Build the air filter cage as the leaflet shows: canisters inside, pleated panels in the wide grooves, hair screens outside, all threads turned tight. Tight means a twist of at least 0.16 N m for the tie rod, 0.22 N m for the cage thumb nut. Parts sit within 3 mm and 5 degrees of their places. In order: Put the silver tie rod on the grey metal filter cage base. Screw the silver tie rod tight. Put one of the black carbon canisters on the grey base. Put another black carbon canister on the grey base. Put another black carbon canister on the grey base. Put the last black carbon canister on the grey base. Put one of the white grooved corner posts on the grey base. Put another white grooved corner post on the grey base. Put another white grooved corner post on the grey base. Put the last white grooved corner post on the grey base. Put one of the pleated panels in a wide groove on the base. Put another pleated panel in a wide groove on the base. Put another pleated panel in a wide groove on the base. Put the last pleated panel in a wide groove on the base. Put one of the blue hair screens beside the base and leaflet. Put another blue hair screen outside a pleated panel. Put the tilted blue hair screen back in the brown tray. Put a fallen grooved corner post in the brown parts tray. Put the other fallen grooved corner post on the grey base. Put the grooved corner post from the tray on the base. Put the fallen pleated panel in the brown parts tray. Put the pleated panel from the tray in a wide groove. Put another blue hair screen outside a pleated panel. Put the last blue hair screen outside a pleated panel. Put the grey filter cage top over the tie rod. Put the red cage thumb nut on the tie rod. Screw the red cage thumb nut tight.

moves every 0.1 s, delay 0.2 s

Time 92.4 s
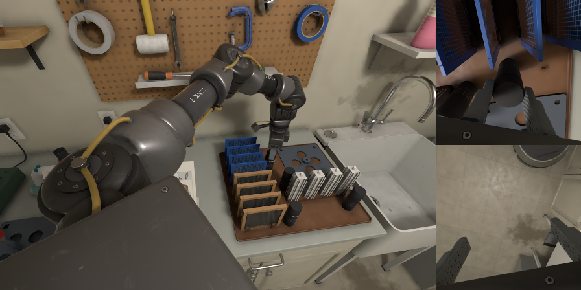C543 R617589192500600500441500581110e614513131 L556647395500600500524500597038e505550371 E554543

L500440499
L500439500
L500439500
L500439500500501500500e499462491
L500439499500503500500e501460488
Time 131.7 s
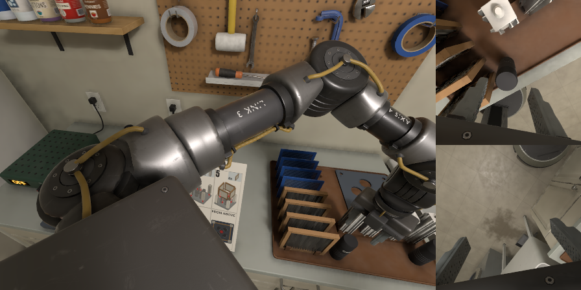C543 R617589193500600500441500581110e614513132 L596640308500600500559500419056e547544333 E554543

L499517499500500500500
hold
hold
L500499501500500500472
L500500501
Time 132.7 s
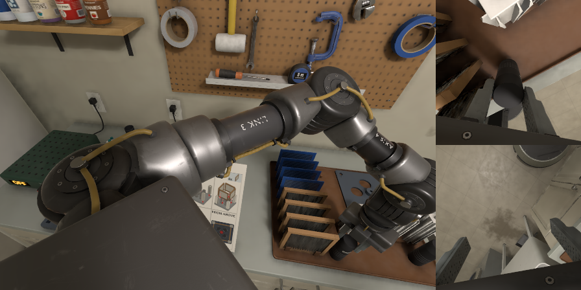C543 R617589193500600500441500581110e615513132 L595651308500600500559500419038e548550332 E554543

hold
L500488500
L500474500
L500456500
L499445499
L499438500
L499436500
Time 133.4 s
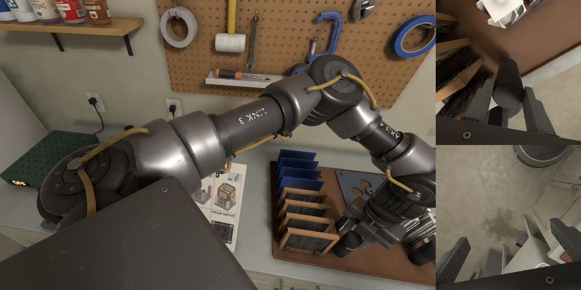C543 R617589192500600500441500581110e614513132 L595639308500600500559500419038e546539334 E554543

L500436500500501500500
L500436501500502500500e487456493
L498436506500508500500e484455492
L496437512500516501500e481454491
L493442522500522501500e476453492
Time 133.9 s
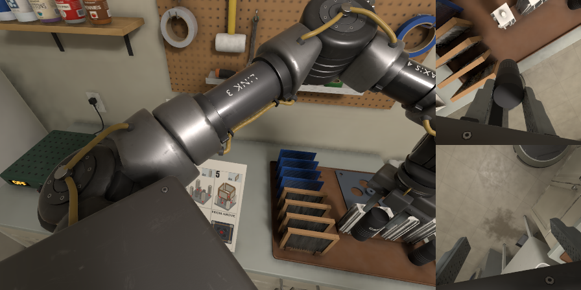C543 R617589192500600500441500581110e614513132 L595606308501600500556500417038e539516332 E554543

L491449533500524500500e474458496
L488460545500525500500
L485470553500526500500
L483483559500526500500
L483492562500526500500
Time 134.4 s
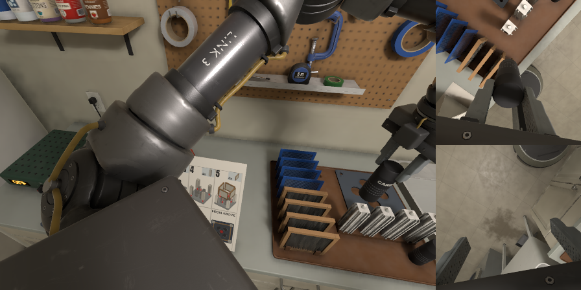C543 R617589193500600500441500581110e615513132 L591580324500600500520500402038e527498333 E554543

L483497562500526500500e485502518
L483499561500526500500e489507518
L484500558500526500500e492509517
L485500554501526500500e496510514
L488500542501521500500e499508509
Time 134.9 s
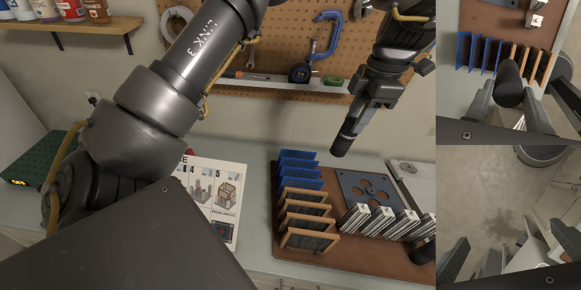C543 R617589193500600500441500581110e614513132 L582576355500600499474499403038e519498342 E554543

L492500529501515500500
L496500514501508500500
hold
L500499499
hold
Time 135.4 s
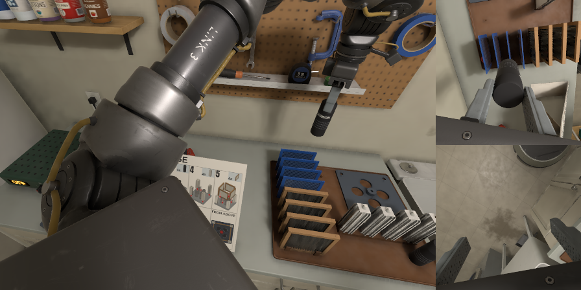C543 R617589192500600500441500581110e614513132 L577577371500600500449500414038e518501344 E554543

hold
B500500502
B500500507
B500500515
B500500524
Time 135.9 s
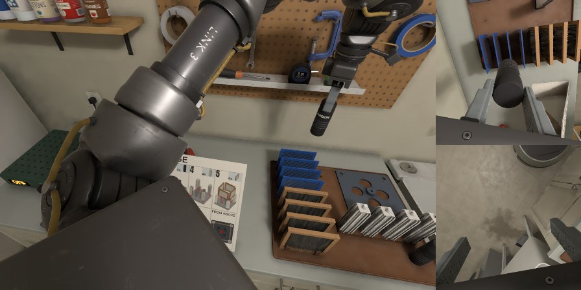C543 R617589193500600500441500581110e615513132 L578577371500600500449500414038e518501344 E554543

L498500502 B500500533
R499499502 B500500541
B500500548
L498500501 B500500553
R500500501 B500500559
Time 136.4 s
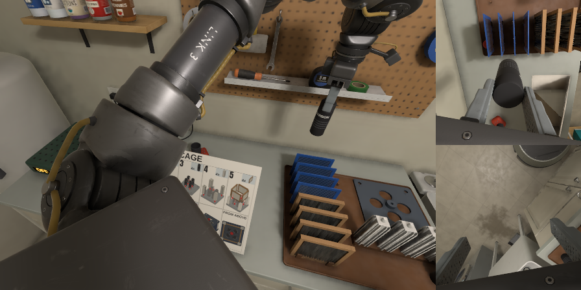C543 R617589193500600500441500581110e616513135 L577577371500600500449500414038e515501345 E554543

B500500565
B500500570
B500500574
L499500501 B500500578
B500500581
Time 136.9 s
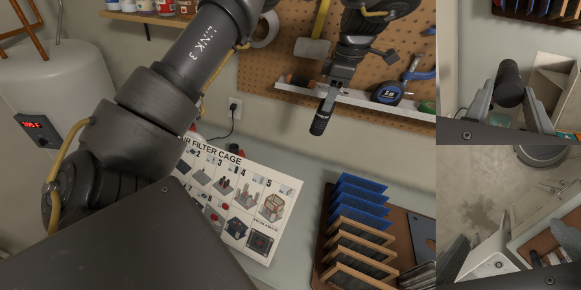C543 R617589193500600500441500581110e617513136 L577577371500600500449500414038e514501345 E554543

B500500581
R499500500 B500500583
B500500582
L499499499 B500500581
R499499500 B500500579
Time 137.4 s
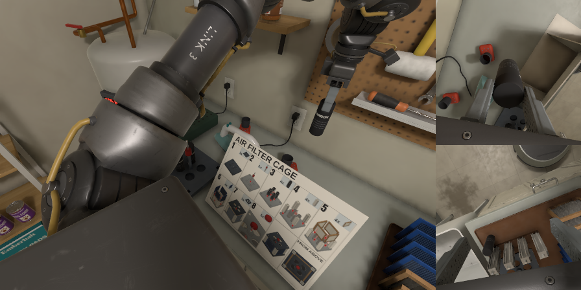C543 R617589193500600500441500581110e617513136 L577577371500600500449500414038e514501345 E554543

B500500576
B500500573
B500500569
B500500564
B500500558
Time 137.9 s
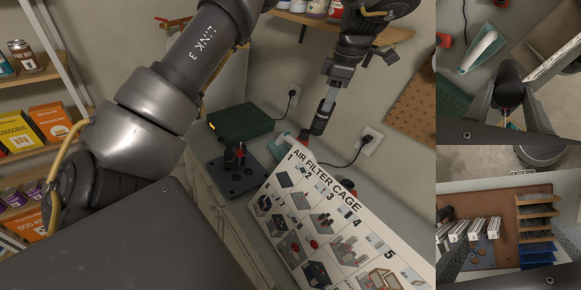C543 R617589193500600500441500581110e617512135 L577577371500600500449500414038e514501345 E554543

R500500499 B500500551
B500500545
R500500498 L501499499 B500500537
B500500530
B500500521
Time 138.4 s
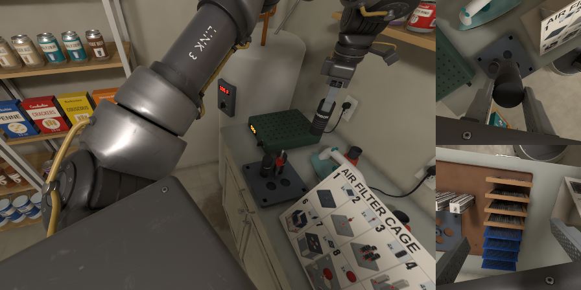C543 R617589193500600500441500581110e616513134 L577577371500600500449500414038e516501345 E554543

L501499498 B500500514
R500500498
hold
hold
hold
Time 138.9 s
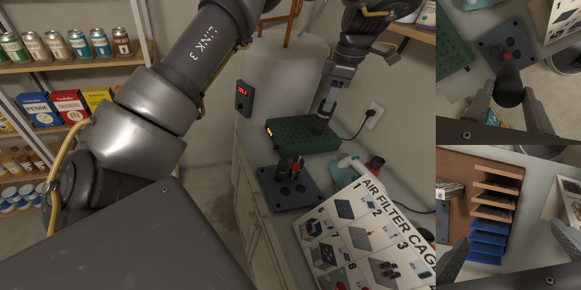C543 R617589192500600500441500581110e614513132 L577577371500600500449500414038e518501344 E554543

L500500500
hold
hold
hold
hold
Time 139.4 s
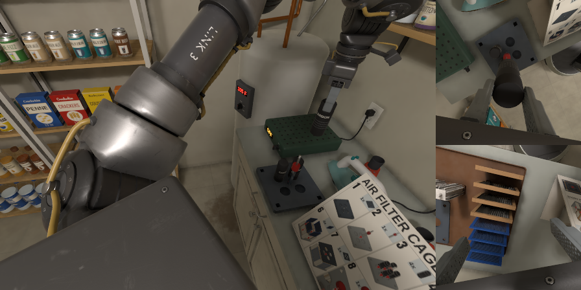C543 R617589192500600500441500581110e614513132 L577577371500600500449500414038e518501344 E554543

L501510498
L503524497500501500500
L506540497500502500500e505526516
L508550496500503500500e507533518
L508558495500503500500e509540519
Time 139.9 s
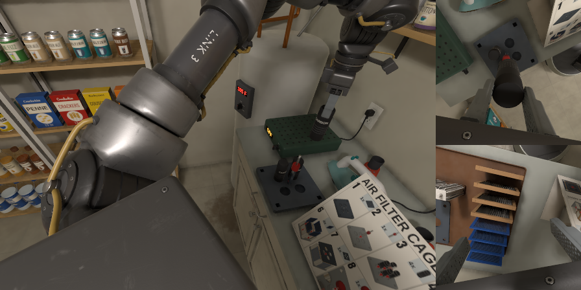C543 R617589193500600500441500581110e615513132 L579585370500600500448500415038e519506348 E554543

L509559494500503500500e510540515
L507560494e510542513
L506560495e509544511
L503561498
L501559500
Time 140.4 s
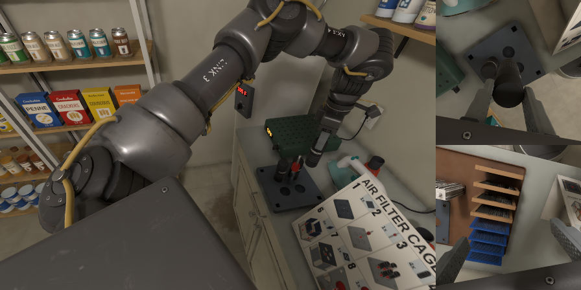C543 R617589193500600500441500581110e614513132 L583616367500600500444500417038e525527355 E554543

L500556500
L500549499
L499536499e502529503
L499523500e500522503
L499511500
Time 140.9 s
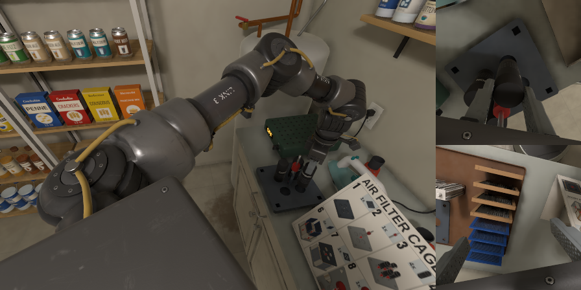C543 R617589192500600500441500581110e614513132 L583642367500600500445500417038e528546356 E554543

hold
hold
L500499500
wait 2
L501500500
L501501501
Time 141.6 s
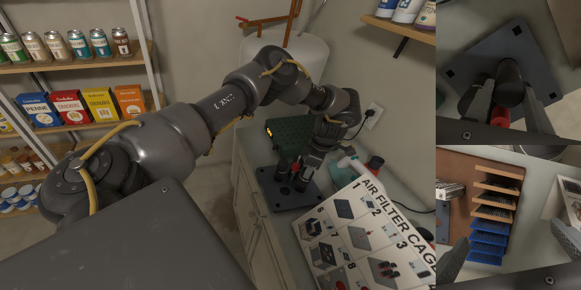C543 R617589192500600500441500581110e614513132 L583645367500600500445500417038e528549357 E554543

L500503500
L500504500
L500505500
L500505500
L500505500
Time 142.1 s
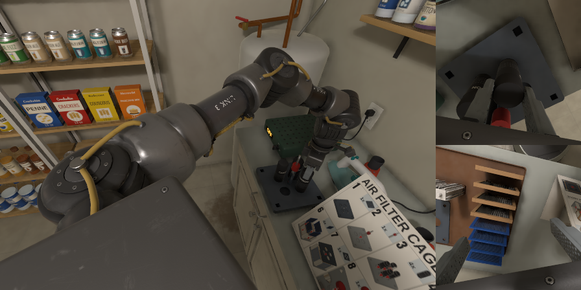C543 R617589192500600500441500581110e614513132 L583647367500600500445500417038e529550356 E554543

L500505500
L500505500
L500504500
hold
hold
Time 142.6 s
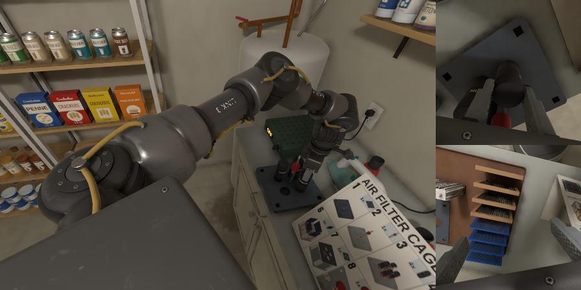C543 R617589193500600500441500581110e615513132 L583649367500600500445500417038e529552356 E554543

L500500500
hold
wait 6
L500500500500500500517
hold
hold
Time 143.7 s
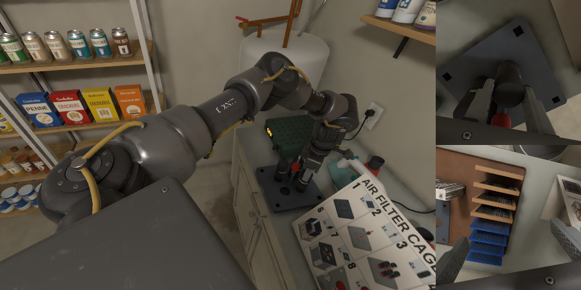C543 R617589192500600500441500581110e614513132 L583649367500600500445500417038e529551356 E554543

hold
L500497500
L499488500
L499476500
L500460500
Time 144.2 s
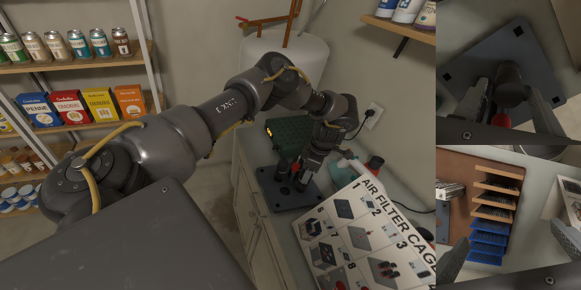C543 R617589192500600500441500581110e614513132 L583648367500600500445500417055e529550356 E554543

L500447500500499500500
L500440500500496500500
L498438500500493500500
L494438501500490500500
L487443503500487500500e484460499
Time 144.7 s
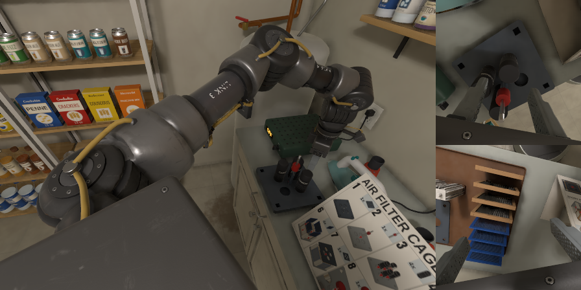C543 R617589192500600500441500581110e614513132 L583625367500600500447501415055e525533357 E554543

L473454506499486500500e472464507
L463468508499486501500e464473513
L464484509500489501500e467483513
L475494507500493500500e477488508
L488499503500496500500
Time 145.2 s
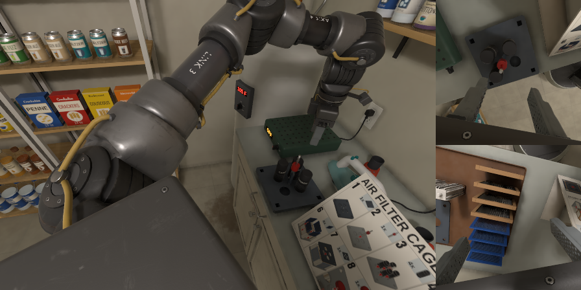C543 R617589193500600500441500581110e614513132 L572601370501600500468501405055e510518361 E554543

L497500500
L501500499
hold
hold
hold
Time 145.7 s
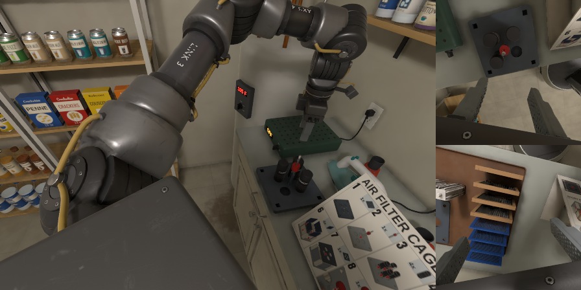C543 R617589193500600500441500581110e614513132 L567601371500600501473501404055e507516362 E554543

hold
L499500501
hold
hold
L499500500
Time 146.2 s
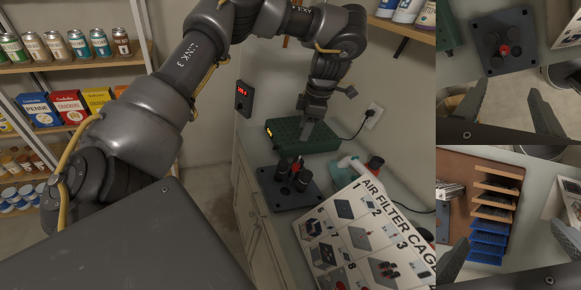C543 R617589192500600500441500581110e615513132 L567601371500600501472501404055e507516362 E554543

hold
hold
B500500498
B500500494
B500500489
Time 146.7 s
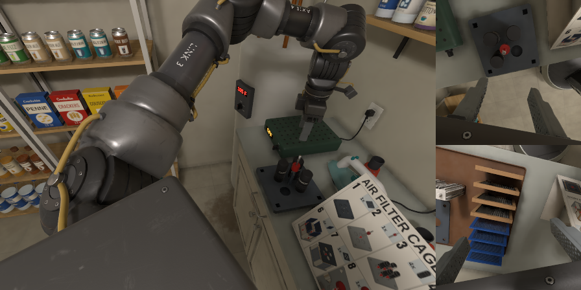C543 R617589192500600500441500581110e614513132 L567601371501600501472501404055e507516362 E554543

B500500483
B500500476
R500500499 L501500499 B500500471
B500500466
R500500499 L501500499 B500500461
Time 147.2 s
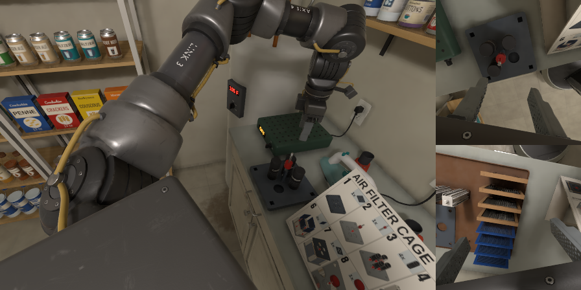C543 R617589192500600500441500581110e614513130 L567601371501600501472501404055e509516362 E554543

B500500456
B500500451
B500500446
R500500499 B500500441
L501499499 B500500437
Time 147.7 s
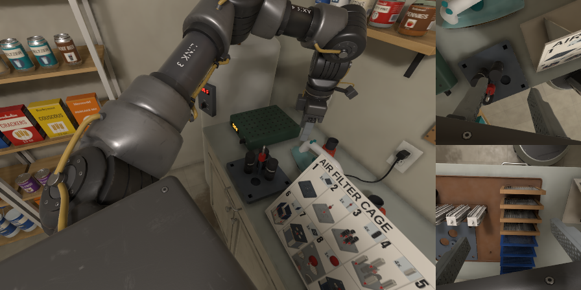C543 R617589192500600500441500581110e612513129 L567601371500600501472501404055e510516361 E554543

R500500498 B500500434
B500500430
R499500499 L500500499500501500500 B500500427
B500500425
B500500421
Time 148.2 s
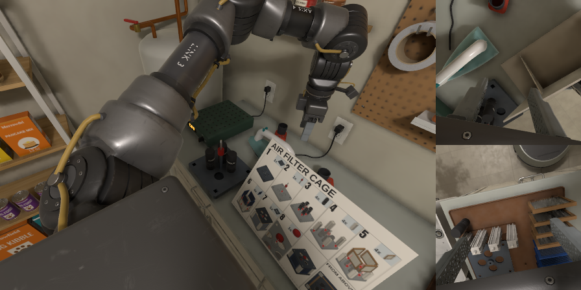C543 R617589192500600500441500581110e612513128 L567601371500600501472501404055e511516361 E554543

B500500420
B500500417
B500500416
B500500416
B500500415
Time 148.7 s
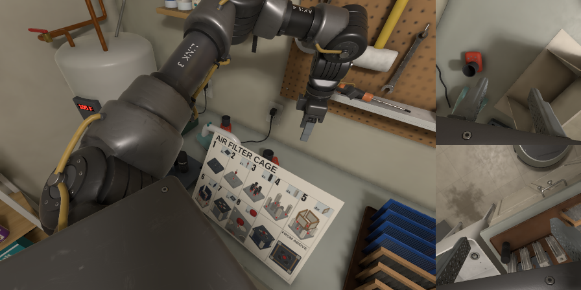C543 R617589192500600500441500581110e611513127 L567601371500600500472501404055e512516361 E554543

B500500414
B500500415
B500500415
B500500415
B500500417
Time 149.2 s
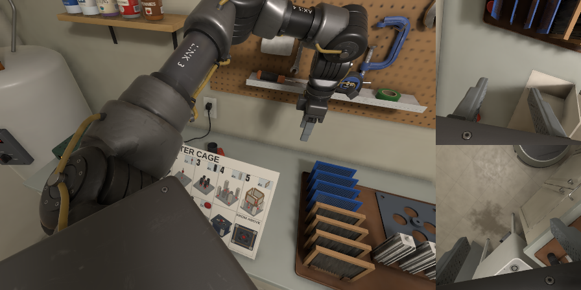C543 R617589192500600500441500581110e611513127 L567601371500600500472501404055e512516361 E554543

B500500420
B500500422
B500500425
B500500427
B500500430
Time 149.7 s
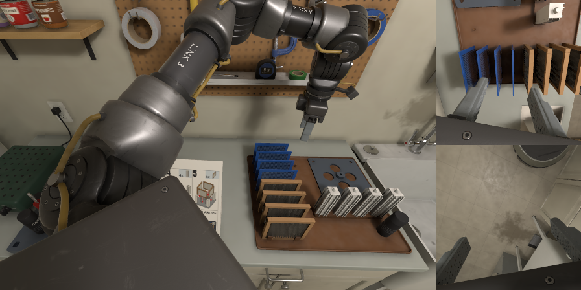C543 R617589192500600500441500581110e612513128 L567601371500600501472501404055e511517361 E554543

B500500433
B500500437
B500500441
B500500445
L498500501 B500500451
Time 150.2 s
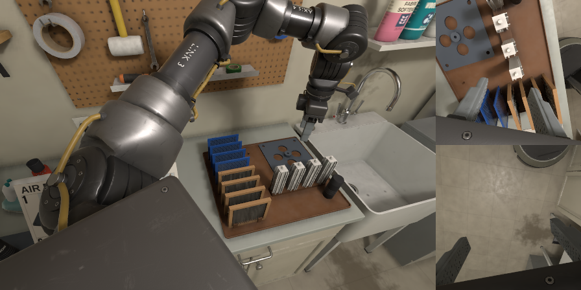C543 R617589192500600500441500581110e612513129 L567601371500600501472501404055e511516361 E554543

B500500456
B500500460
R500499501 B500500466
B500500471
R500500501 B500500477
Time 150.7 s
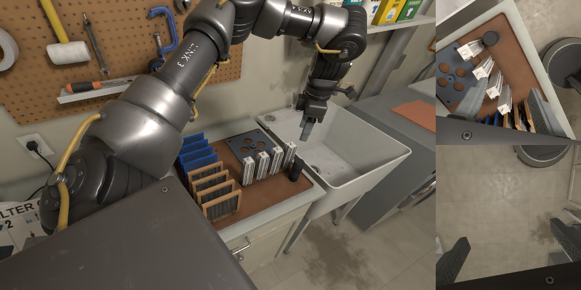C543 R617589192500600500441500581110e613513130 L567601371500600501472501404055e509517362 E554543

L499500501 B500500482
R499500502 L498500501500499500500 B500500488
B500500493
hold
hold
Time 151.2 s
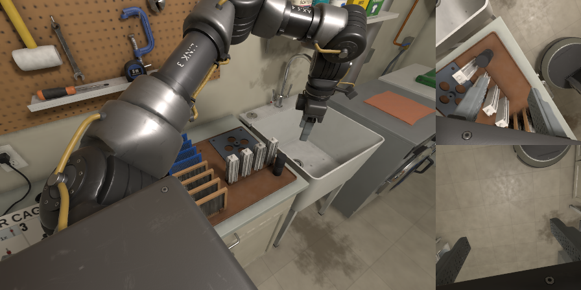C543 R617589193500600500441500581110e614513132 L567601371500600501472501404055e507516362 E554543

hold
L500510508
L501521518500499500500
L501535531500498500500
L502544539500498500500
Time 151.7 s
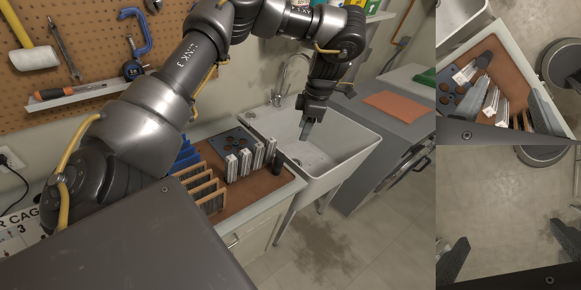C543 R617589193500600500441500581110e615513132 L567603373500600501473501404055e508519363 E554543

L502550538500498500500
L501550531e514542504
L500542517500499500500
L500530506
L501516500
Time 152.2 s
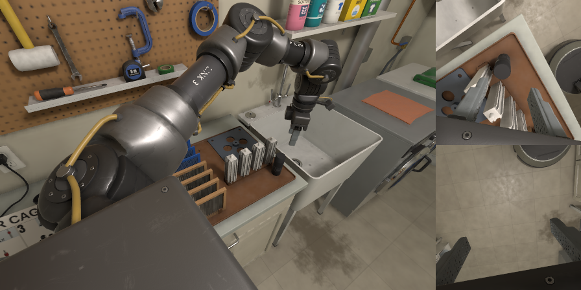C543 R617589193500600500441500581110e614513132 L567626389500600500476500403055e514537364 E554543

hold
hold
hold
hold
hold
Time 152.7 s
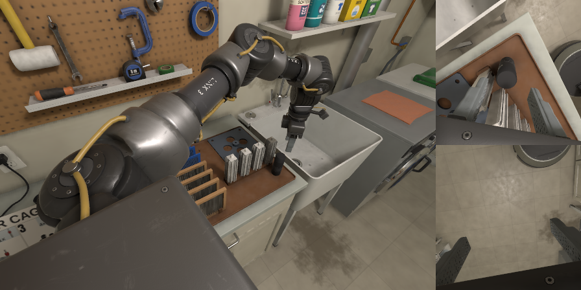C543 R617589193500600500441500581110e615513132 L568632390500600500476500403055e515540365 E554543

hold
L500499499
hold
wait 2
L497511501
L493523502e494519506
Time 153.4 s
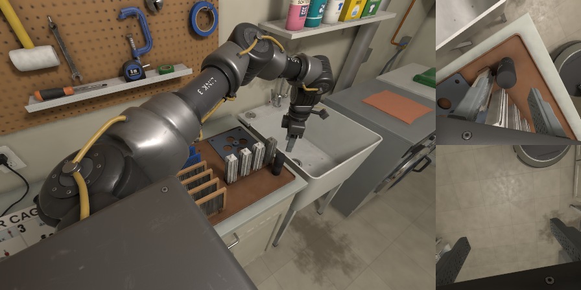C543 R617589193500600500441500581110e615513132 L568632390500600500476500403055e515540365 E554543

L490536503e494527507
L492540503e498527504
L495534502e501523502
L498524500
L500511500
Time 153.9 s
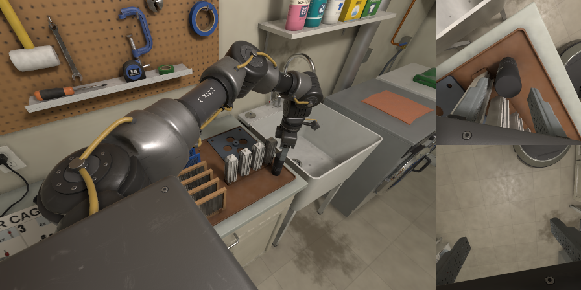C543 R617589193500600500441500581110e615513132 L565648391500600500476500403055e514552366 E554543

hold
hold
L499500500500501500472
hold
L500500500500500500500
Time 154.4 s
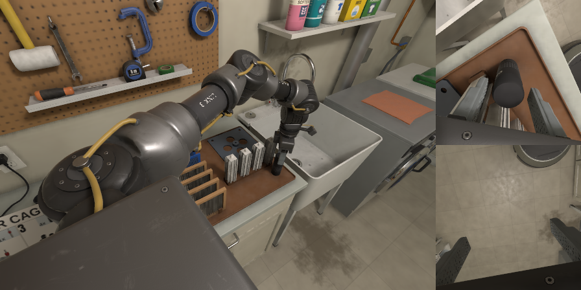C543 R617589193500600500441500581110e615513132 L564651391500600500475500403055e514554367 E554543

hold
hold
hold
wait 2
L500487500
L500473500
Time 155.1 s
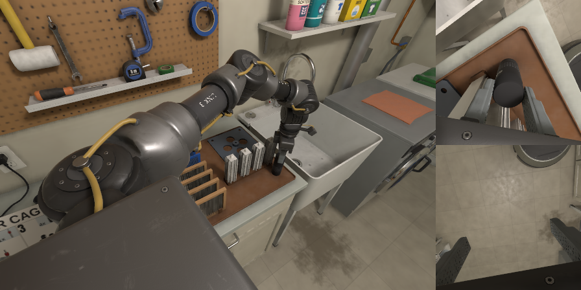C543 R617589193500600500441500581110e615513132 L564651391500600500475500403038e514554366 E554543

L500454500
L499443499
L500435499
L500434500
L500434500500499500500
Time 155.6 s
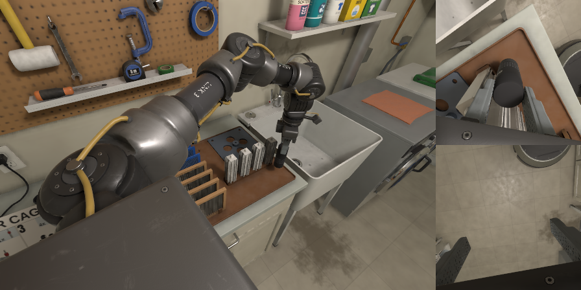C543 R617589193500600500441500581110e615513132 L564632391500600500475500403038e511539367 E554543

L499435499500497500500e499458489
L498435498500489501500e500455484
L494435495500479501500e497454482
L485439487500472500500e483452486
L475447478500468500500e468454491
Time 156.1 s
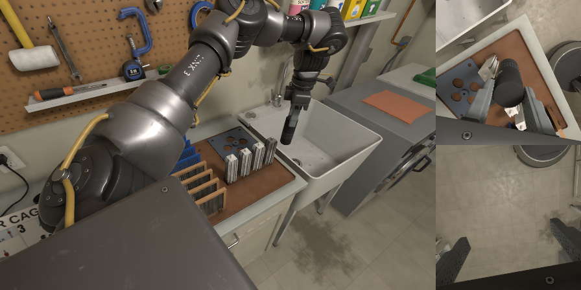C543 R617589193500600500441500581110e615513132 L564598391500600500486500401038e509517361 E554543

L465461471500467500500e456462497
L461475468500468500500e451472501
L466488473499474500500e460483502
L477495480499481500500e473491502
L489500489499489501500
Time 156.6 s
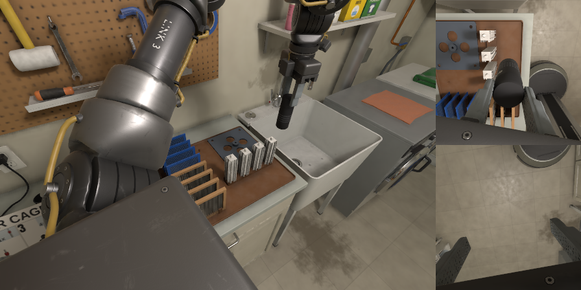C543 R617589193500600500441500581110e615513132 L550577378500600501540501408038e488500360 E554543

hold
hold
hold
hold
hold
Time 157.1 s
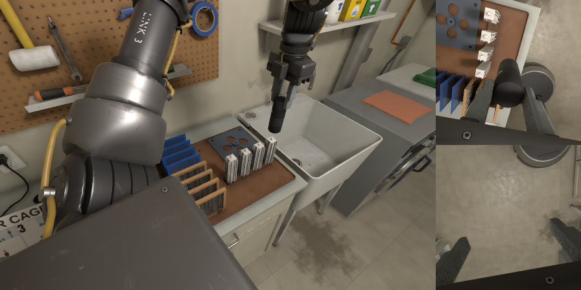C543 R617589193500600500441500581110e614513132 L545577374499600500552500414038e485499360 E554543

L499500500
B500500502
B500500508
B500500515
B500500521
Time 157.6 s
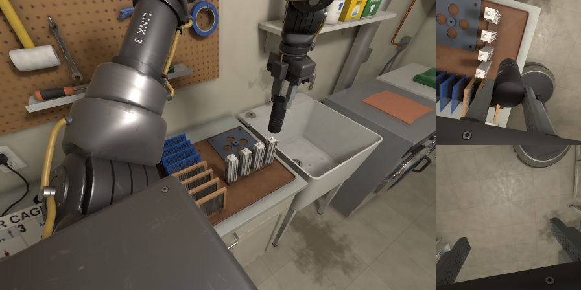C543 R617589193500600500441500581110e615513133 L545577374500600500551500414038e484499360 E554543

L498500502 B500500527
B500500533
R500500501 B500500538
R500500501 L499499500 B500500543
B500500548
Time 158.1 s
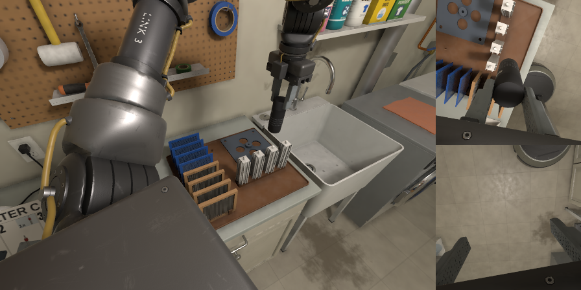C543 R617589193500600500441500581110e616513134 L545577374500600500551500414038e483499360 E554543

B500500553
B500500558
R499499501 B500500562
L499500500 B500500567
L499500500 B500500571
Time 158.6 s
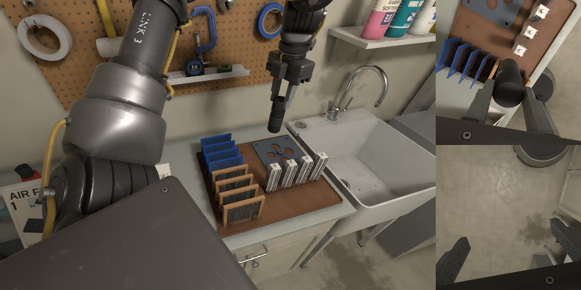C543 R617589193500600500441500581110e617513135 L545577374500600500551500414038e481499360 E554543

B500500573
B500500576
B500500578
R500500500 L499499500 B500500580
B500500581
